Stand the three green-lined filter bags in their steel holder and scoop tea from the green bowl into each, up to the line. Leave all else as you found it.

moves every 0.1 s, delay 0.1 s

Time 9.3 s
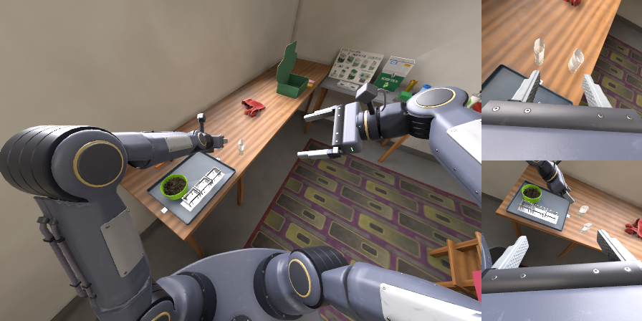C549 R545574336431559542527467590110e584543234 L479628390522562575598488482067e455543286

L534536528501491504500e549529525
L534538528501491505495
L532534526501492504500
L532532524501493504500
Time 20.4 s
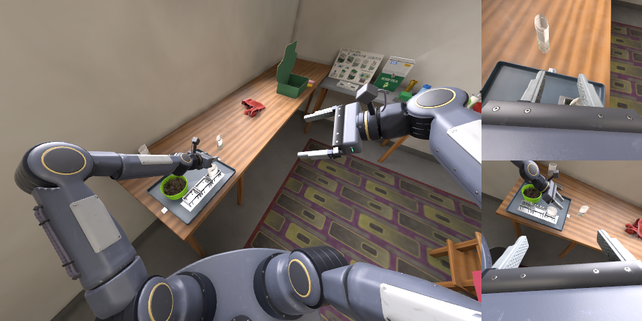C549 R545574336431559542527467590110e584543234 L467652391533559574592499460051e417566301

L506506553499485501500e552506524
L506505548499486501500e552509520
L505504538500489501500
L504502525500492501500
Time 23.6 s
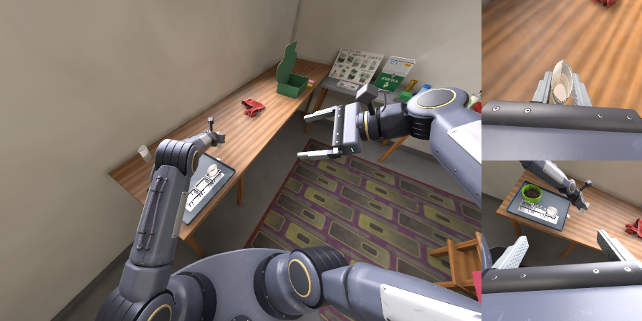C549 R544574335431559542527467591110e584543233 L470655430511560579599500486029e465580319

L493481456499508500500
L493486449499510500500
L494488448500511500500
L494488448500511500500
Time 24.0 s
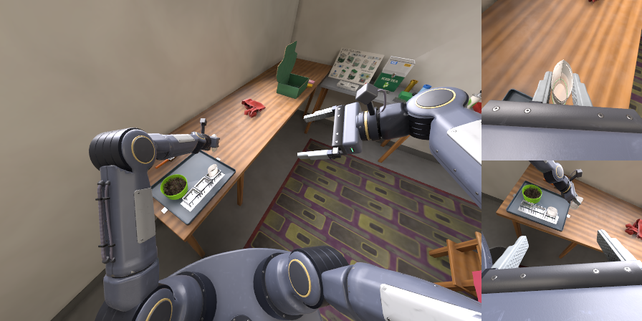C549 R544574335431559542527467591110e584543233 L467647414519561577597500476029e445563309

L493488447500511499500
L494489447500511499500
L493490448500511500500
L493489446500511500500
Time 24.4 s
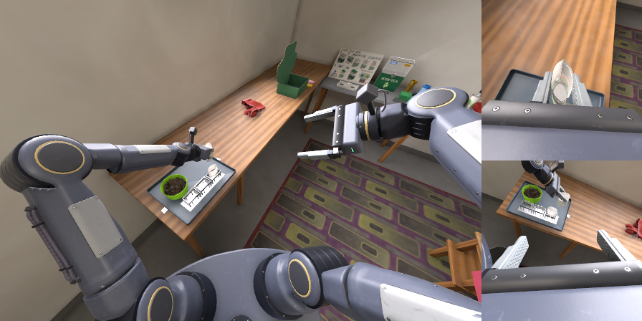C549 R545574336431559542527467591110e584543234 L463642389532560573592500460029e421558296

L493490446500511500500
L493494450500510500500
L494501455499509500500
L496514468499506499500
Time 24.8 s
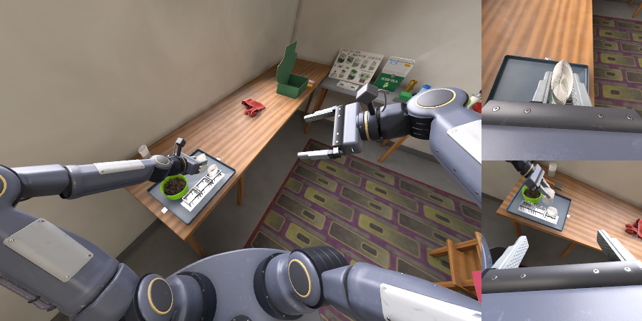C549 R545574336431559542527467591110e584543234 L459638367543560568585501447029e406555278

L499526483
L501529494
L502524498500501500500
L501514499
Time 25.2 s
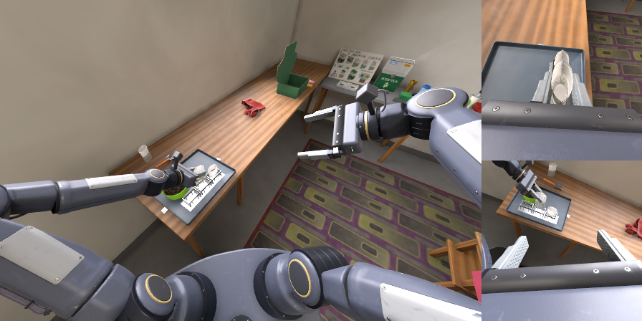C549 R545574336431559542527467591110e584543234 L459648360546560566582499443029e396563275

L501505500
hold
hold
L503506500
L504513500
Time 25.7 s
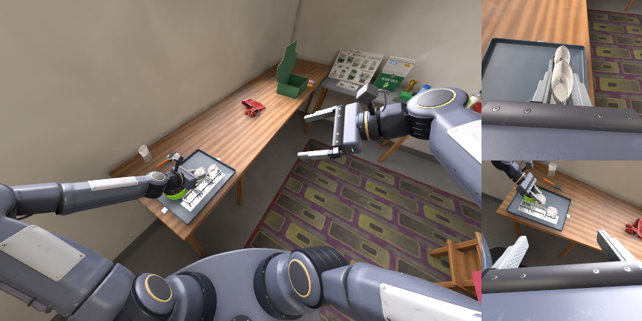C549 R545574336431559542527467590110e584543234 L458650360546560566582500443029e393566277

L503519500e484521499
L502521500
L502521500
L502519500
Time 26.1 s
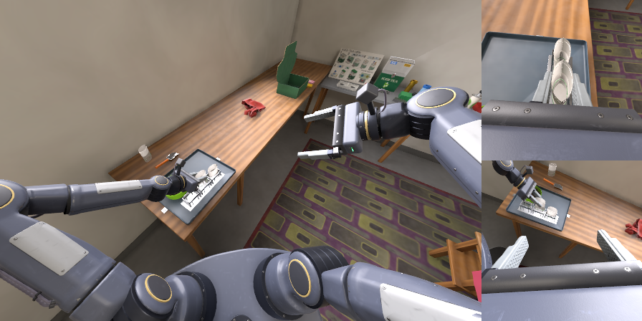C549 R545574336431559542527467590110e584543234 L459657360546560566582500443029e391572281

L502515499
L502512499500500500517
hold
hold
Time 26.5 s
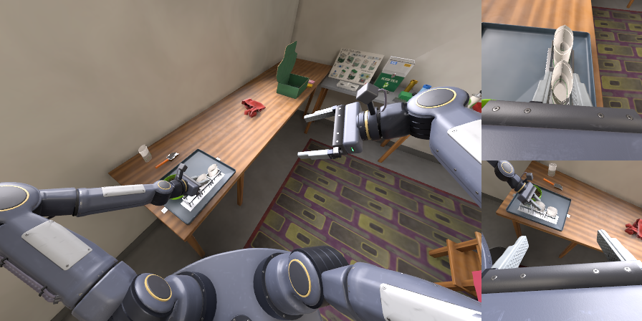C549 R545574336431559542527467590110e584543234 L459663359546560566582500443029e388579283

hold
hold
L502501500
hold
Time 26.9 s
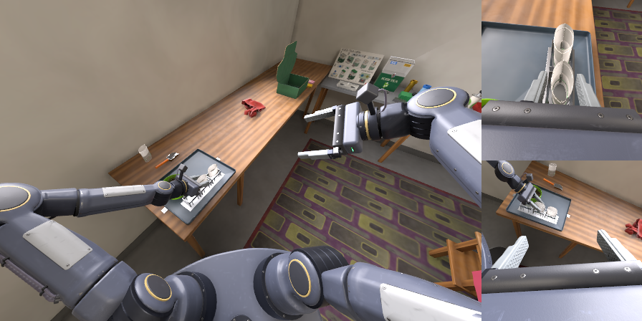C549 R545574336431559542527467590110e584543234 L459664360546560566582500443046e388579284

hold
hold
L499492495
L495483490
L490474485
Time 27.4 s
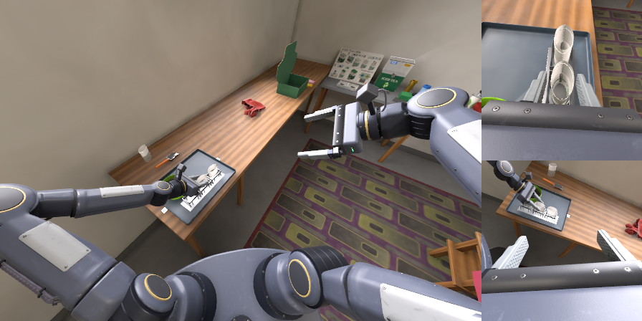C549 R545574336431559542527467591110e584543234 L458661358546560566582500443046e388578282

L485471485
L474480498499497500500
L462492513499493500503
L454499523500491500500
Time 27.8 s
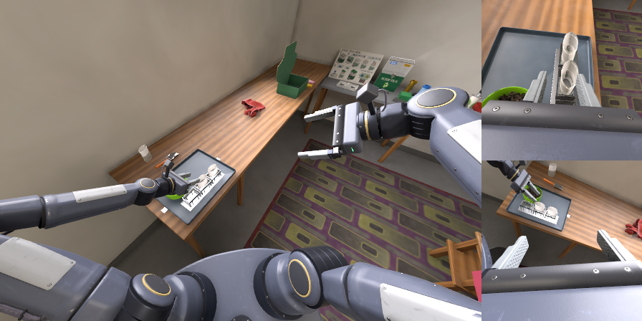C549 R545574336431559542527467590110e584543234 L448652356544560567584499446046e389568270

L453502525500491500500
L454503525500491500500
L453503525500490501500
L453503525500490501500
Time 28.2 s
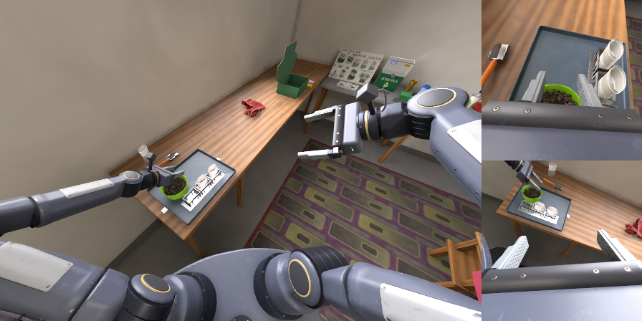C549 R545574336431559542527467590110e584543234 L427652366534560572590499457049e387569267

L453502525500490500500
L453502525500491500500
L452502525500490501504
L454503524500490501500
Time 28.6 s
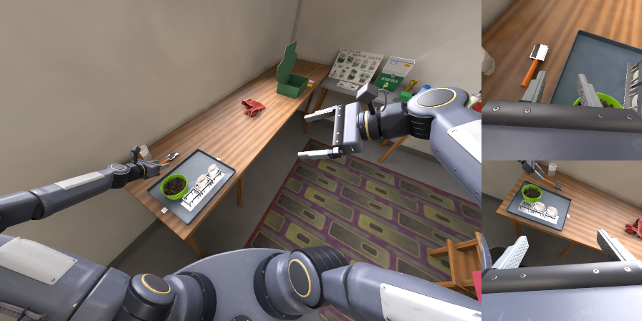C549 R545574336431559542527467590110e584543234 L406653377524560576596499471049e386571269

L455502524500491500500
L453502524500491500500e492520510
L453502523500490501500e493521512
L455502522500491501500
